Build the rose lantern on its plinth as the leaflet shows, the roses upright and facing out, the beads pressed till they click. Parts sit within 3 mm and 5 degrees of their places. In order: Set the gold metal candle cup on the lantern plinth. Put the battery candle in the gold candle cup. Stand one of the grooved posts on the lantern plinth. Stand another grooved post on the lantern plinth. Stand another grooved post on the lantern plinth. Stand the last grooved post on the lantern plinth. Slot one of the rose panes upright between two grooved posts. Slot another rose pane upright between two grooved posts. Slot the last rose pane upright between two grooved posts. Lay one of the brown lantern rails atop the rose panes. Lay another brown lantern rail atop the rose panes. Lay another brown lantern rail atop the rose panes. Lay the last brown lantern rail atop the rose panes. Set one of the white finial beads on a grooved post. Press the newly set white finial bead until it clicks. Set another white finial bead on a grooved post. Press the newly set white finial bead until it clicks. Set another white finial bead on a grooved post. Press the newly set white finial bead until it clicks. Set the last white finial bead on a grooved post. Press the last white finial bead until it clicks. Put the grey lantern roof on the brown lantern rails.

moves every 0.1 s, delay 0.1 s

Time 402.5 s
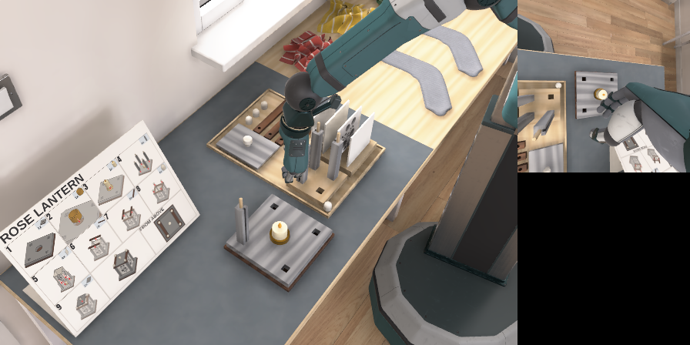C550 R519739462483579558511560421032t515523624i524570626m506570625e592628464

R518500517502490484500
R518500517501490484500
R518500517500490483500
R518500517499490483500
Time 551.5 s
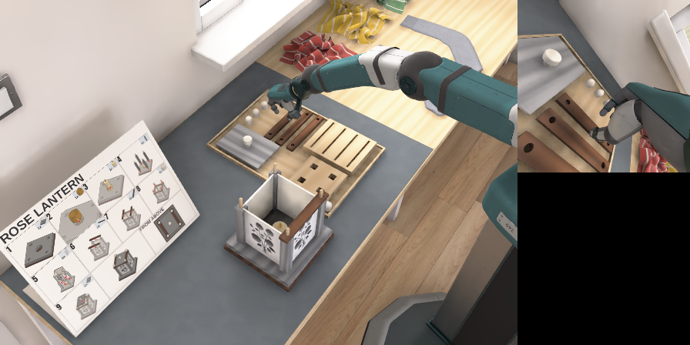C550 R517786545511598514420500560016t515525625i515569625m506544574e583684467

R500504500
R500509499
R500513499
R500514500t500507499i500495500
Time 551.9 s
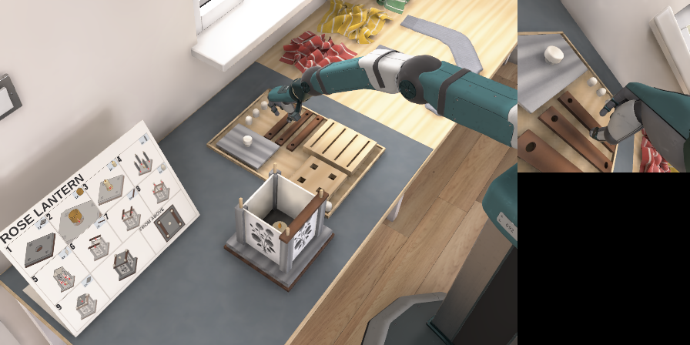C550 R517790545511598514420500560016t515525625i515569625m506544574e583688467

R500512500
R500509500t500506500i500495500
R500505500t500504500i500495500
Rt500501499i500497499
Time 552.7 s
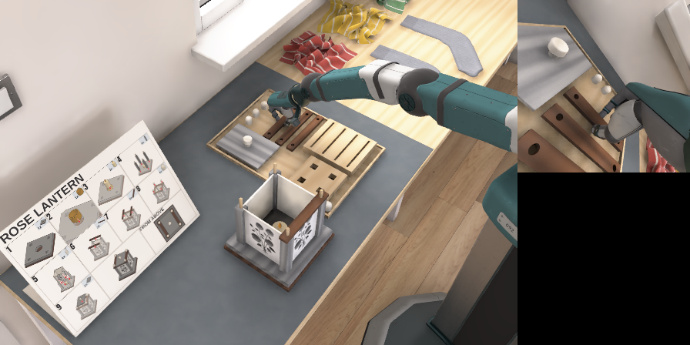C550 R516793545510598514420499560007t515531624i516563625m506544572e584694466

Ri501489497m500500497
Rm500500497
Rm500500497
hold
R501501499t501509498i502490497m500500497
R502496498t501507498i501492498m500500497
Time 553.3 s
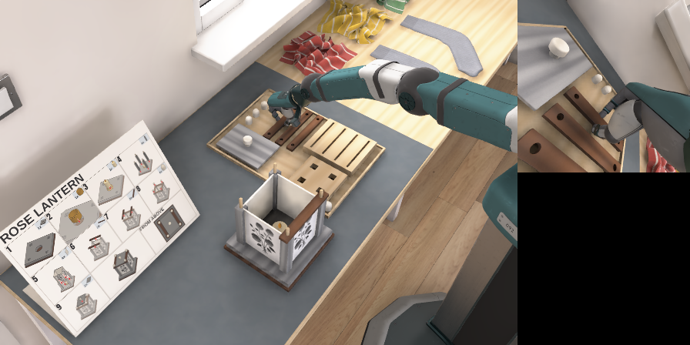C550 R516793545510598514420499560007t515531624i515563625m507544567e584693466

R503489494t501505499i501494499m500500497
R507479485500499500500t500502500i500497500m500501498
R512471474m500500501
R516467465500498500500m500500503
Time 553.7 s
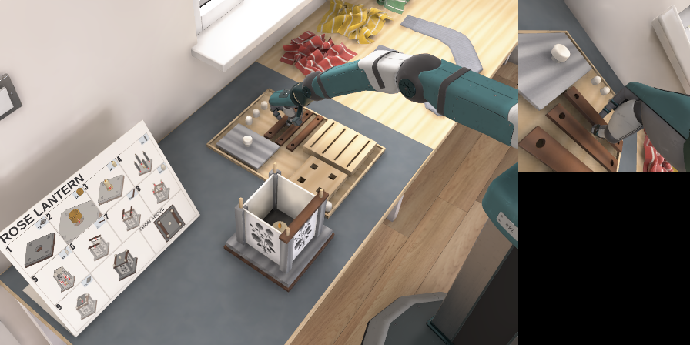C550 R519787541510598515420499560009t515530624i515564626m507545564e582674467

R518467459m500499504
R519468457499498499500
R519468457499498499500
R519469457499498499500
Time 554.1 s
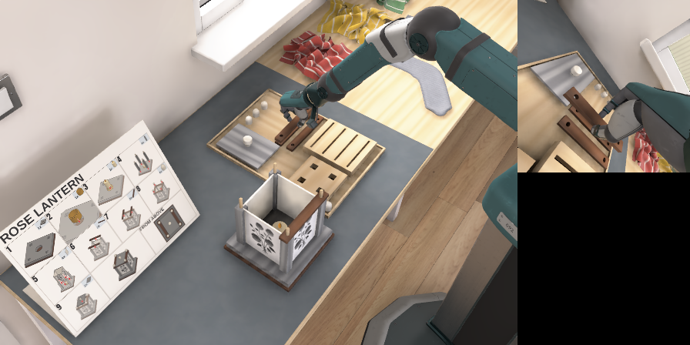C550 R526774524509598515418499558009t515530624i515564626m507543568e582648463

R519470456499497499500
R519470456499497499500
R519470457499497500500
R519470457500497500500
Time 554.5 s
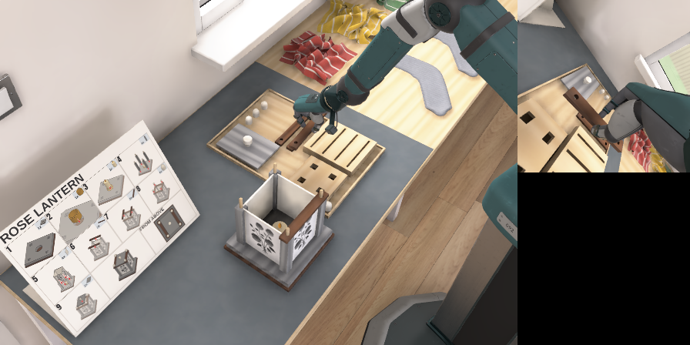C550 R535761506509598516416499554009t515530624i515564626m507543568e586629454

R519470457499497500500
R519469456499496499500
R519470457499496499500
R518472459499496500500
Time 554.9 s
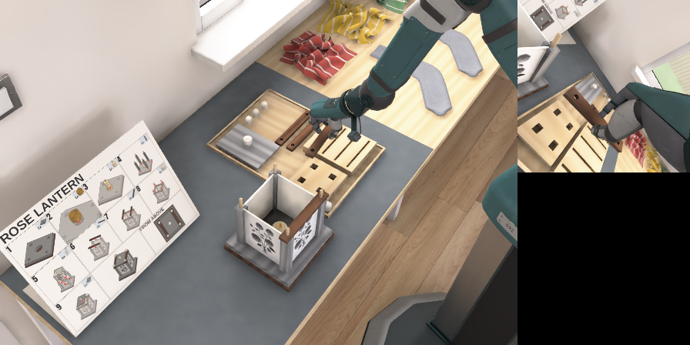C550 R543748488508598516413499550009t515530624i515564626m507543568e592614444

R516475464499497500500
R511481473499497499500
R507488483500498499500
R502495492
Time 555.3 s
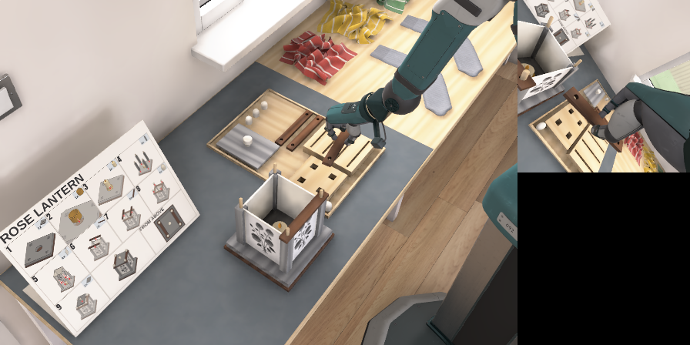C550 R549739475507598516411499546009t515530624i515564626m507543568e598605435

R500498497
hold
R499500500500500500500
hold
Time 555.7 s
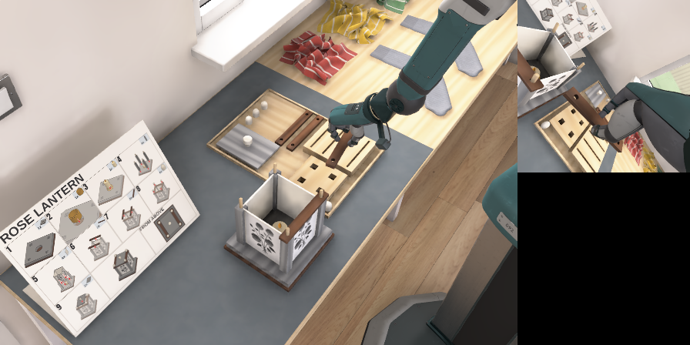C550 R550738474507598516411499546009t515530624i515564626m507543568e598604435

B506500497
B517500494
B530500490
B542500488
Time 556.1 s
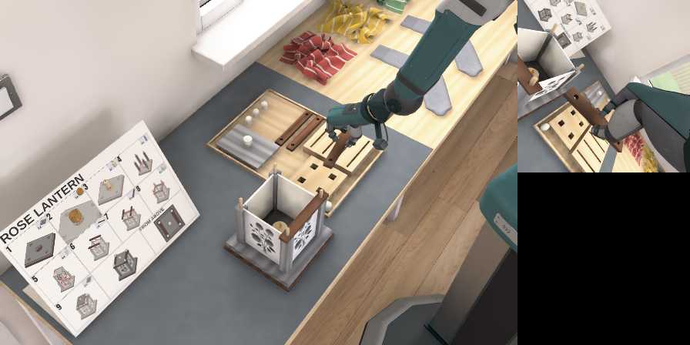C550 R546738472507598516412499547009t515530624i515564626m507543568e594605432

R499500499 B551499484
B559499481
B564499479
B567499479
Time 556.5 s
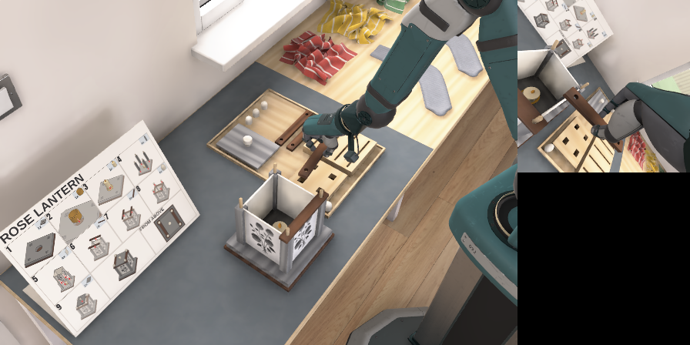C550 R530738464508598516415499552009t515530624i515564626m507543568e576604421

R500500500 B567499477
B565499478
B560499479
B553499481
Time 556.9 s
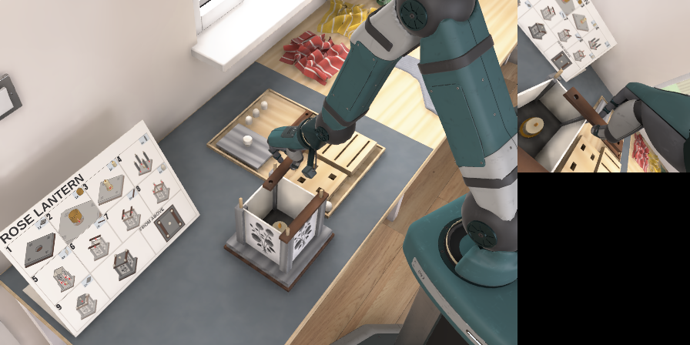C550 R512738455509598515418499557009t515530624i515564626m507543568e554604410

B543499485
B533500490
B520500494
hold
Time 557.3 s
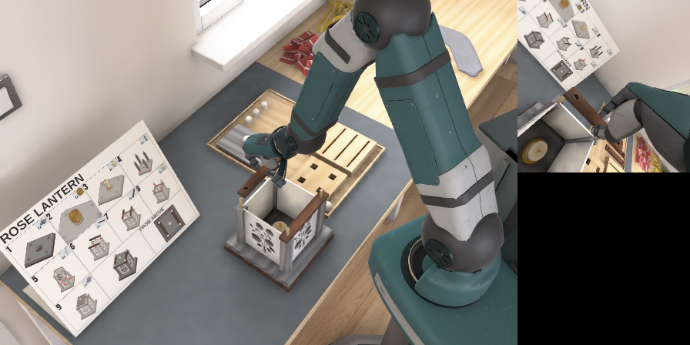C550 R501738451510598515420499560009t515530624i515564626m507543568e543604404

hold
B500500500
R498502499500500501500
R495505498
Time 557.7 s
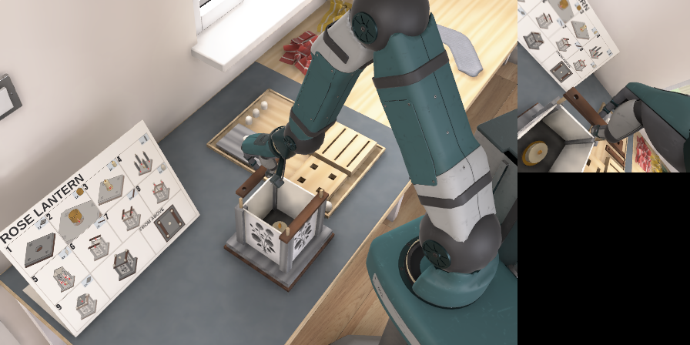C550 R501739451509598515420498560009t515530624i515564626m507543568e542605405

R497508499500500501500
R499509500
R499506499500500501500
R499502499
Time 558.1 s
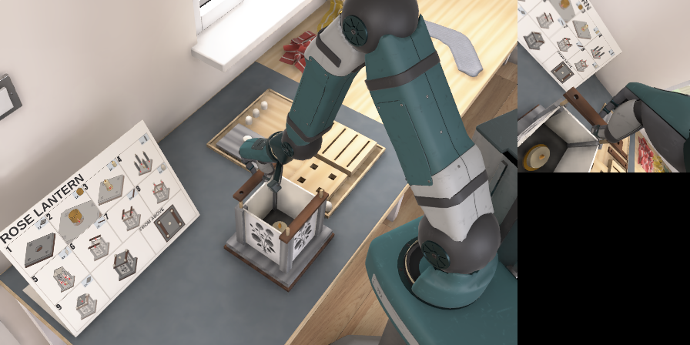C550 R500742451508599515420498560009t515530624i515564626m507543568e540607407

hold
hold
R500502500
R499504499
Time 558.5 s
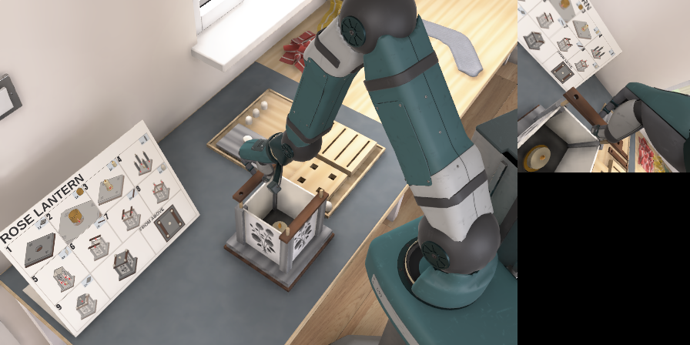C550 R500742451508599515420497560009t515530624i515564626m507543568e540607407

R499506500
R500507500
R500506500
R500505500
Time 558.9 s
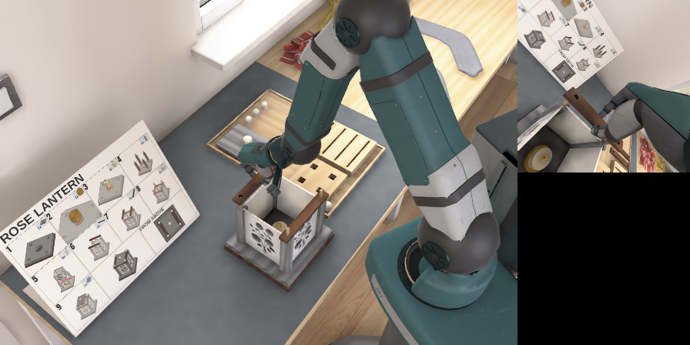C550 R500745451508599515420497560009t515530624i515564626m507543568e538609408

hold
hold
hold
R500502500
R500505500
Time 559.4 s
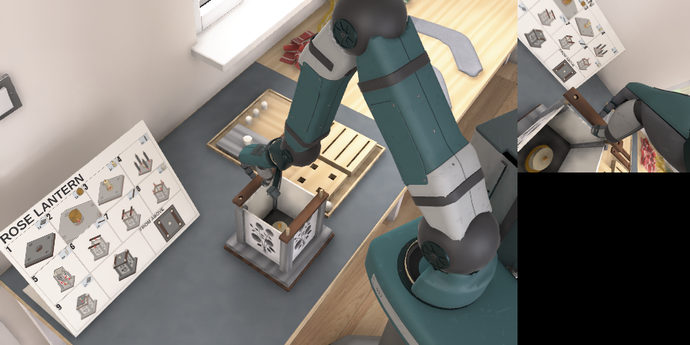C550 R500745451508599515420497560009t515530624i515564626m507543568e538610409

R500509500
R499511499499500500500
R500510499
R500508500500500500500
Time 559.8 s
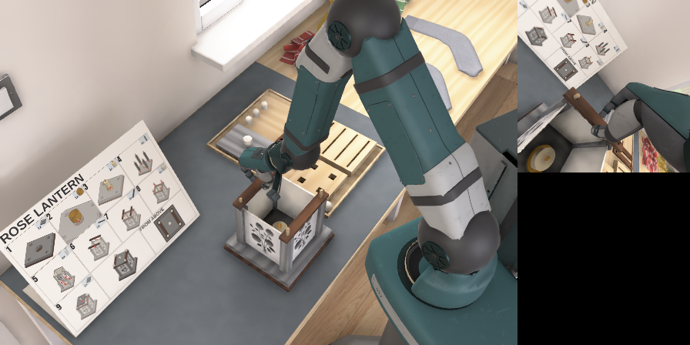C550 R500749451508599514420498561009t515530624i515564626m507543568e536613411

R500507500
R500505500
hold
hold
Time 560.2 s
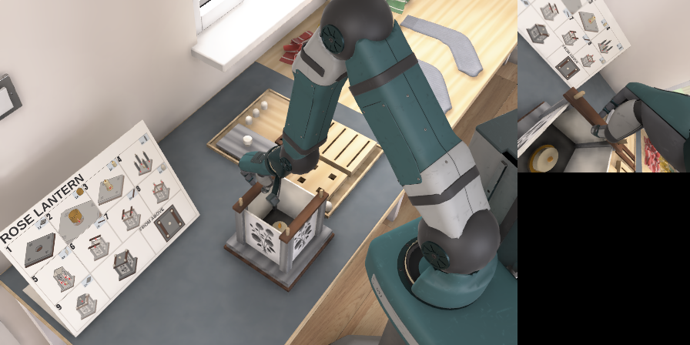C550 R500752451508599514420498561009t515530624i515564626m507543568e535614413

Rt499502499i500498499m500500501
Rt500501500i500499500
Rt500499500i500501500m500500499
Rt500497500i500503500m500500499
Rt500495500i500505500
Rt501494500i500507500m500500502
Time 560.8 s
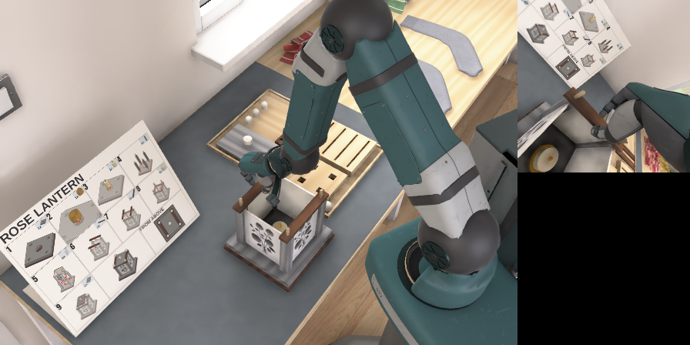C550 R500752451508599514420498561013t514527624i515567626m507543568e535614413

Ri500504500
hold
Rm499500505
Rm499500502
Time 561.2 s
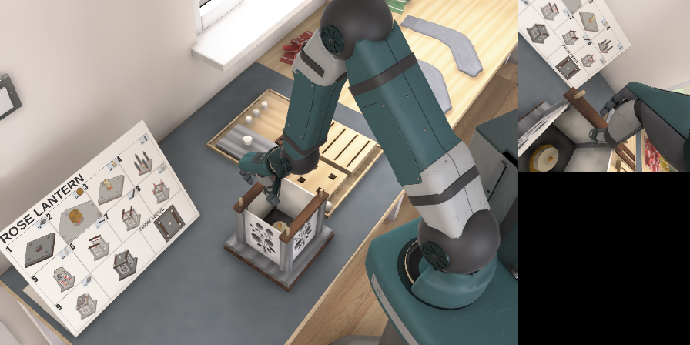C550 R500752451508599514420498561019t515523624i515571626m507543571e535614413

Rm500500502
Rm500501502
Rt500501500
R500499500
R500494501m500500501
R501488503t500501500i500498500
